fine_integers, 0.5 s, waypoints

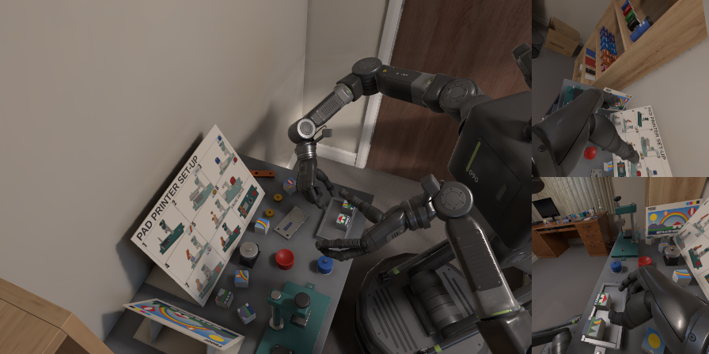R 395 -205 886, -48 52 -70, 74 67 0, 27, tips 15 18 124, 15 76 126, 7 44 74, -10 40 66, -22 39 59. L 512 48 1199, 65 -72 -23, -65 -69 32, 96, tips 15 12 123, 21 -106 124, 4 -106 125, -13 -107 122, -28 -104 102. Base. Camera 753 460 1903, -16 -61 -77, -96 28 -3
39473,-20520,88607,-9628,-21855,-4021,2683,1536,1777,12436,1534,7560,12552,663,4360,7371,-999,4007,6613,-2168,3896,5938,51217,4802,119877,19757,-5071,13413,9600,1504,1196,12310,2111,-10564,12424,395,-10617,12530,-1256,-10691,12154,-2816,-10438,10222,0,0,0

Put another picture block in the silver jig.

47114,-34612,88870,-14702,-21895,-4231,2695,1530,1789,12436,1532,7540,12550,664,4361,7382,-1001,4012,6627,-2148,3896,5942,51232,4765,119856,19746,-5057,13419,9600,1502,1195,12310,2112,-10563,12425,394,-10616,12531,-1257,-10691,12154,-2816,-10437,10222,5,-5,2
